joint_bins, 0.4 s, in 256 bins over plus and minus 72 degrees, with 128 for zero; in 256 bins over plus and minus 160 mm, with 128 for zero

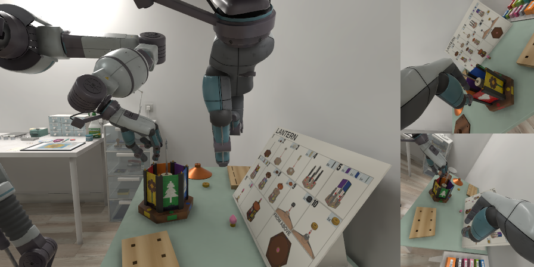R joints 111 64 -102 83 127 -64 -67, 719 -402 285, 1 0 -100, 26 97 0, 3, tips 22 41 153, 24 75 155, 9 54 93. L joints 110 12 -119 123 39 -100 107, 545 -54 173, 20 35 -92, -98 11 -17, 5, tips 22 -40 153, 24 -76 155, 9 -55 91. Torso joints 521. Base. Camera 657 -726 371, 7 98 -18, 100 -7 2

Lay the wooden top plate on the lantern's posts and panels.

127 128 128 127 129 128 127 8 128 128 128 128 128 128 128 128 128 132 143 127 137 124 139 124 9 128 128 128 128 128 128 128 128 128 128 128 128 128
